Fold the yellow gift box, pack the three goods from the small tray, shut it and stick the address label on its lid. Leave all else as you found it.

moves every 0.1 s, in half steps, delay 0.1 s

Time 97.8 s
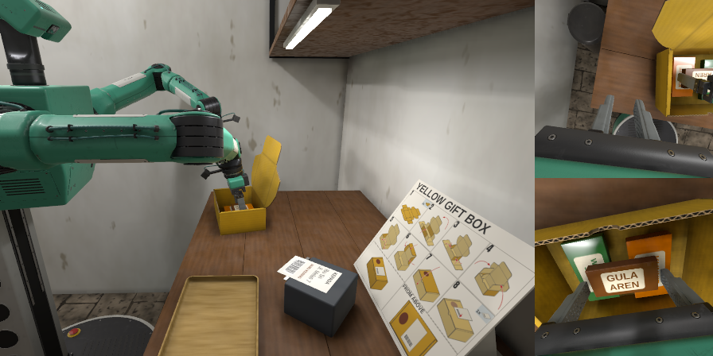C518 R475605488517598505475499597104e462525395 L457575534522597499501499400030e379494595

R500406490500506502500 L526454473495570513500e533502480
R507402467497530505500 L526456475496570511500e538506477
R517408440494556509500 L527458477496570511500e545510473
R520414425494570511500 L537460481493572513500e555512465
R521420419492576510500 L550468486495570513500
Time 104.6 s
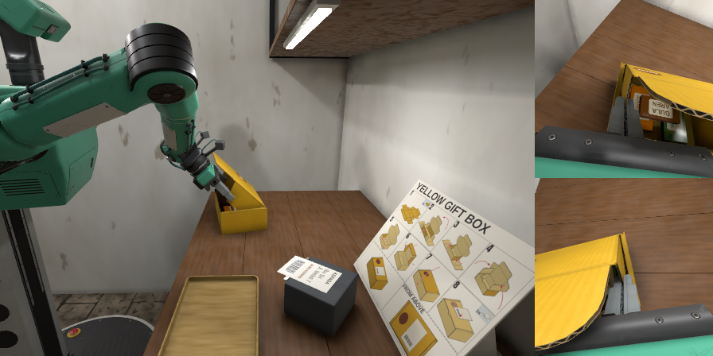C518 R471586462564574518521505402002e456494377 L460586507577561520528496404002e408500572

Le502550509
L496500501500500498500
R500498498500502498500 L498498502
R500500498
hold
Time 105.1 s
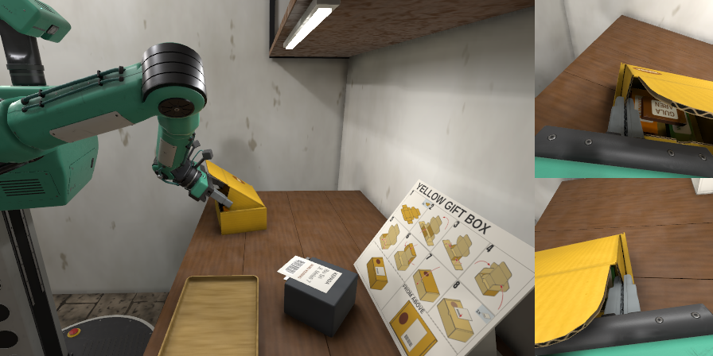C518 R470590462574564520524503403002e458499381 L458590507584550521526497403002e410513573

R500498498500502500518 L498498502500500500518
R500498498 L498498502
hold
R498498500500500498500
R492492498 L496496499
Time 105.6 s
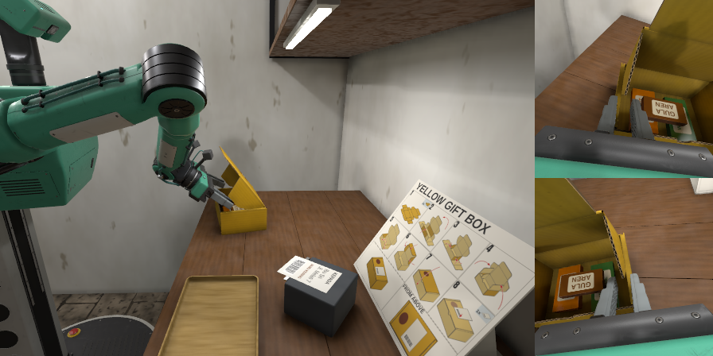C518 R470590462574565519523503403020e458499380 L458590507584550521526498403020e410513574

R478482495 L486492497
R472472480502500502500 L475484491502500500500e503492497
R474468458502496509500 L463474484505504503500e505480487
R496476432504492519500 L461468471517512508500e512464474
R529492410506486530500e439480334 L472468459532522513500e520446455
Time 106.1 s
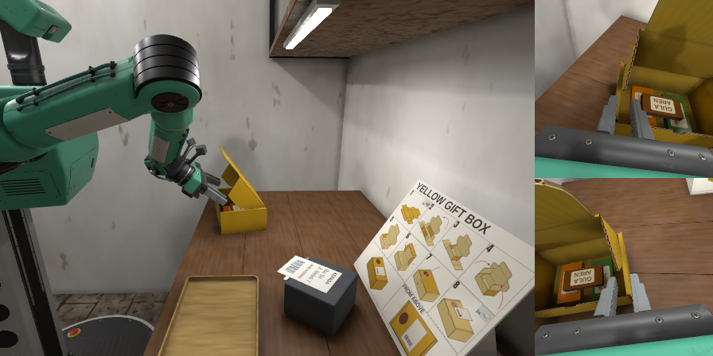C518 R465585457572566521524504403020e456495374 L453587506584550521525499403020e410511573

R547504422510482539500e430498338 L483472455538526514500e520442447
R552508460512482541500e447510393 L489476463532522513500e514450456
R553506491510482541500e471508447 L492480472526518512500e510456463
R553502503510482541500e489512473 L492484478524518511500e506458464
R551500503510482539500e500536480 L491484478524518511500
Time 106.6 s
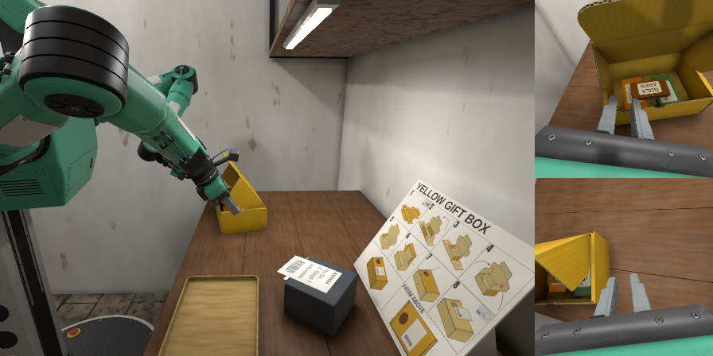C518 R478585442542584536534522409020e442494341 L449580495582554519503529404020e414497560

R551502503512480539500e512566484 L489482473526518512500
R549502502512480539500e520586492 L492482472526518512500
R547502508522474541500e526600503 L492478470528522512500
R547502520535466544500e532606523 L493470468534530511500
R538500533551462540500 L495464466539538510500
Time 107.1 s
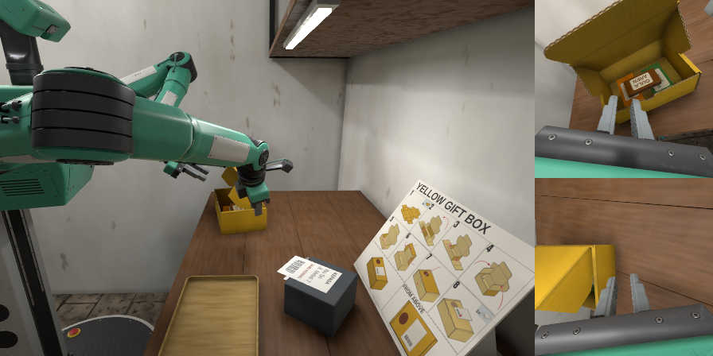C518 R493586443500586551538547420020e445512338 L447575488579558518482551416020e415485549

R523496544563462530500 L500458469538542506500
R512494548571464523500 L505452475533546501500e465440491
R504494550572468519500e520624570 L510450480529548496500e460442506
R497498563568472517500e518614588 L512452484528550496500e453448519
R488506585559474513500 L512452484528550496500
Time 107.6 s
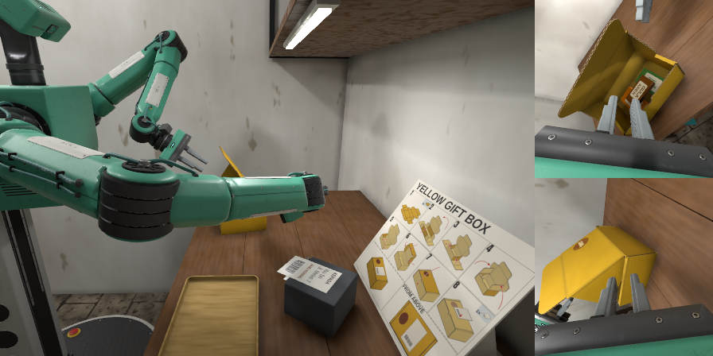C518 R500585453458540581537589475020e452543350 L448563480582557505452573452020e406468544

R479506598541482509500 L509456486523544497500
R474508591518492504500 L506468491517532497500
R478506563 L502480492511520498500
R488500528
R495498505500500500500
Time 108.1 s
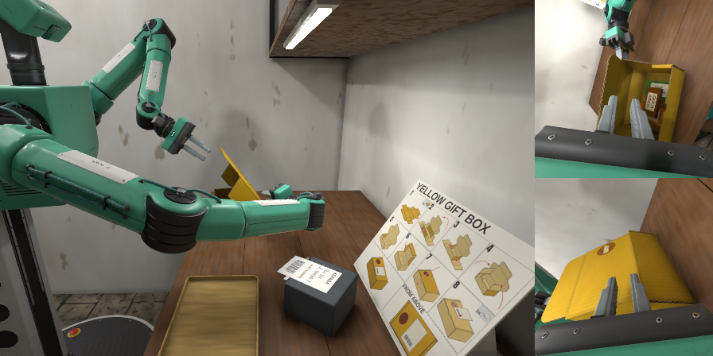C518 R496588474445511583532594508020e455558371 L451554476582555487443581486020e396459549

L500498500
R498500502
hold
hold
hold
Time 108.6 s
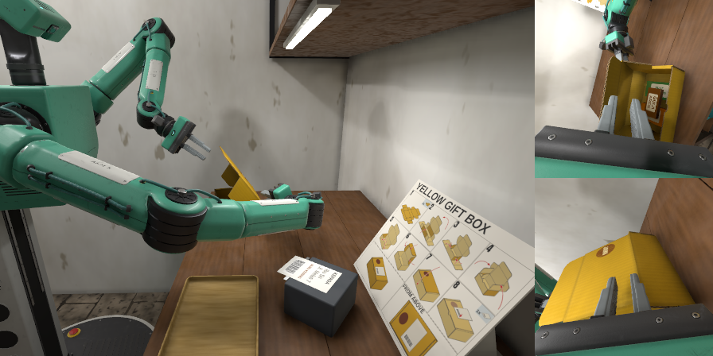C518 R496588474445511583532594509020e455558372 L451554476582555486443581486020e395459549

R498496502 L496500501
hold
hold
hold
R494500507500500500540 L512492503497506493524
R490500516500500500540 L528484502495514487500e502524539
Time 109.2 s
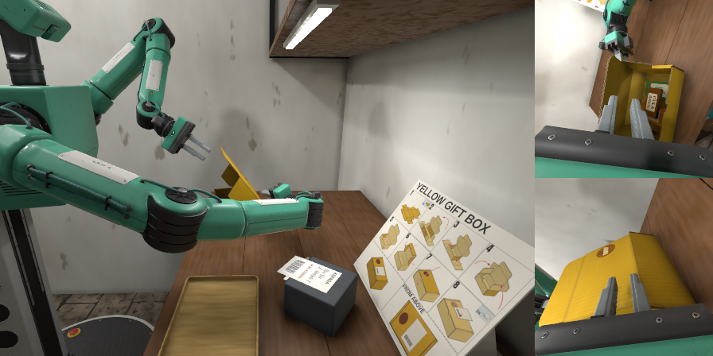C518 R496588475445511583532594508021e455558372 L451554476582555486444581486020e395459549

R486502526500500500540 L545484501493518484500e505534544
R484502525500502500526 L554492497493516484500e516544542
R486502516 L548512494494510491500e530550523
R489500502500500500500 L538530494e536546506
R493498496 L519536498e531540500
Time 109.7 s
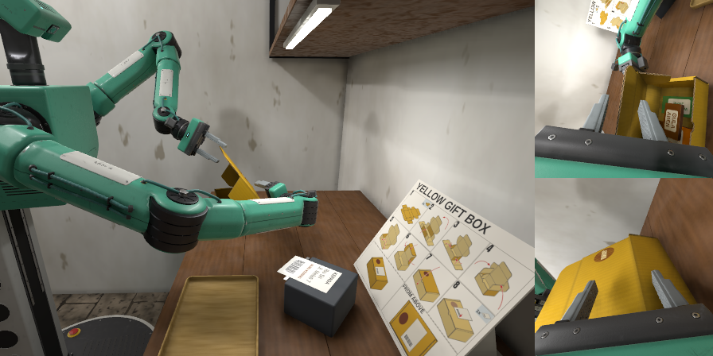C518 R493589480446511583531595508080e455559373 L464554476585544473451586488044e398468558

L501532504e522534505
L494518507e511520506
hold
hold
hold
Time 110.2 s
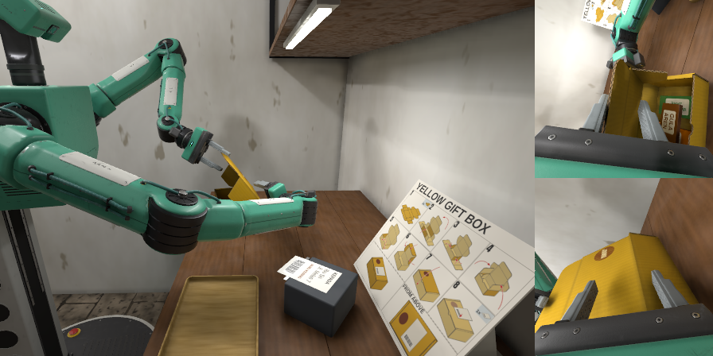C518 R493589479446511583531595508080e455559372 L465560476586544473451587488044e403474559

L498498500500500500460
L498498500500500500460
L498498500500500500460
L498500500500500500479
L500496500500500498500
hold
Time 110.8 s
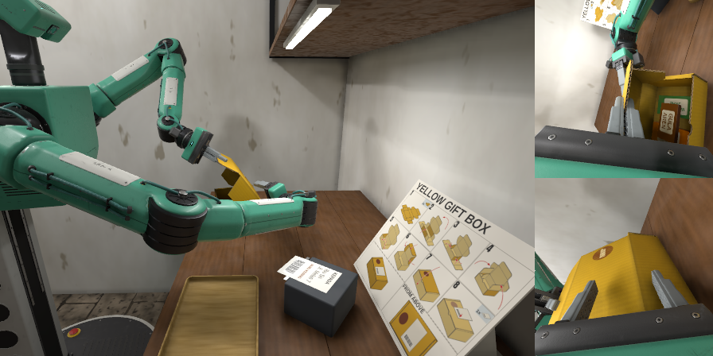C518 R493589479446511583531595508080e455559372 L466560476585545473451586488003e403474559

L498498500501500496500
L496502499505500485500e520536510
L496508499508500473500e537576520
L496514499511502457500e547614528
L496516499514502446500e549646529
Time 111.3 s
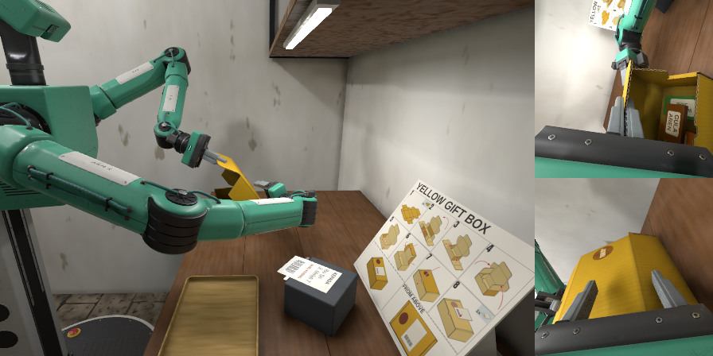C518 R493589479446511583532594508080e455559372 L465561476591534474463592491002e407481561

L496516499514500442500e541658527
L498516500513500441500e526658524
L500516500513500441500e510652521
L502516500515500442500e496642518
R496498501 L502514502513498450500e489616512
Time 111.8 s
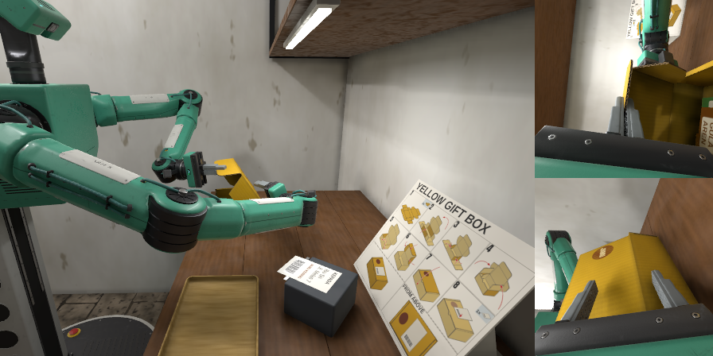C518 R493589479446511583532594508080e455558373 L466566476596487475515599503002e415521568

L503512503508498463500e488582510
L502504500504498480500
L498502500502500492500
hold
hold
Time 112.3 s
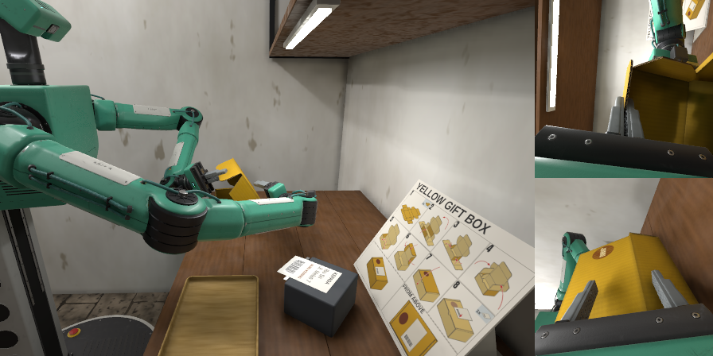C518 R493589479446511583532594508080e455559372 L466568476591467474536593509002e413539570

hold
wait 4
R494498499501500496500 L502508500499500506540
R494500499502500490500 L502522500497500516540
R494500499 L494532499494500527536
R496500499501500496500 L484532497490500537500e494500509
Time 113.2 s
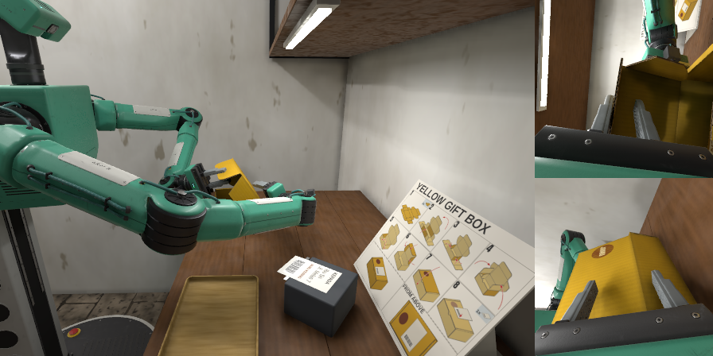C518 R492589479446512583536593509080e455559372 L467572476593474474528596507041e413539570

R494498499502500492500 L478536495488500547500e494494511
R492500498503500486500 L475540495488500555500e491490514
R492500498503498484500 L478540495487500561500e490480516
R492502498503498484500 L484540497484500564500e490470520
R492502498503500486500 L490538498484500566500e490460516
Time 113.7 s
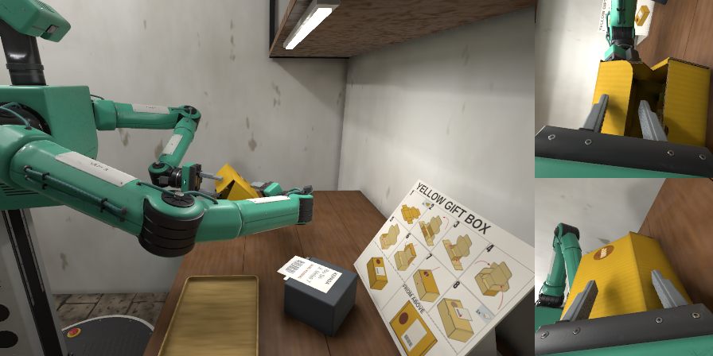C518 R491589479448516584545588512080e454559370 L461582475595517475481598495045e411537573

R492502498503500486500 L492530500485500568500e490444516
R492504498503500484500e499498494 L492524500486500565500e491440514
R490504498506500483500e500496498 L490518498486500554500e492448510
R488504497507498477500e494498489 L490518498491500535500
R486508497507498469500 L488526497496500518500
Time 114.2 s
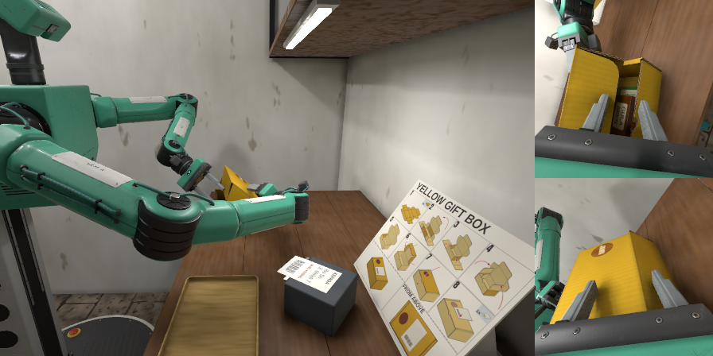C518 R490590479451520585559579515080e454558366 L459588474574560470434573484044e408525577

R486510499507500469500 L488528497498500508500
R484510499506498471500 L484522497499500504500
R484512499506498473500 L470508496
R486514497506498471500 L458494495500496502500
R486516497507498469500 L474478505491478514500e505492497
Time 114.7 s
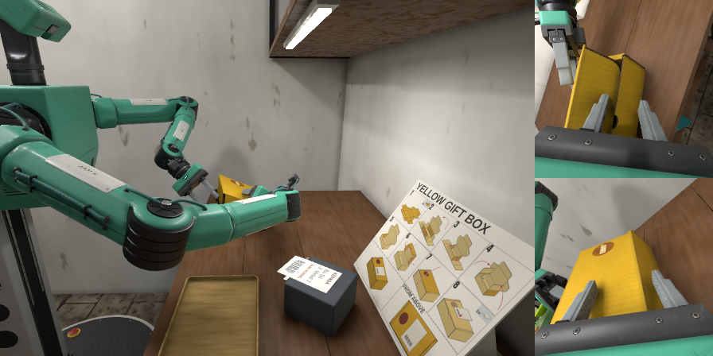C518 R488592478457526587578560520080e452559360 L453594473570565469429568482044e408528577

R488514497507500467500e495506493 L495468515482458529500e503480495
R490512498508500465500e491506484 L504460519478448534500e503478497
R490514498507500467500e496506489 L504460519478448536500e503480497
R490514498506500473500e492512488 L504462519478448536500e500482498
R492508500505498477500 L510464521478448534500e500484498
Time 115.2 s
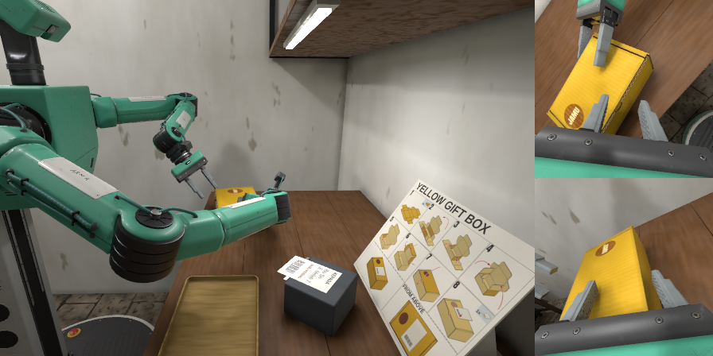C518 R486595477466531589591533523080e449561355 L452585477559579483429541442045e409524576

L519470525478446536500e497488505
R498504491499500494500 L531476529478448536500
R516480454 L544482534478448536500
R535452413498502502500 L552484536476448534500
R535440395502512519500 L556488536478448534500
